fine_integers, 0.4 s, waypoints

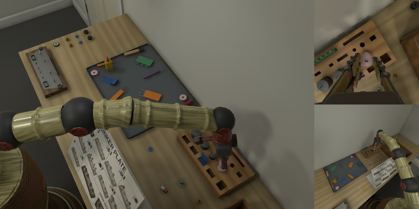R 913 -139 115, 18 -4 -98, -22 -98 0, 32. Base. Camera 566 -592 1196, 12 57 -81, 98 -22 -1
91276,-13909,11502,30868,-3462,2850,3216,0,0,0

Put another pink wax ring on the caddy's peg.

91224,-13807,10811,30871,-3462,2834,2208,-1,0,0
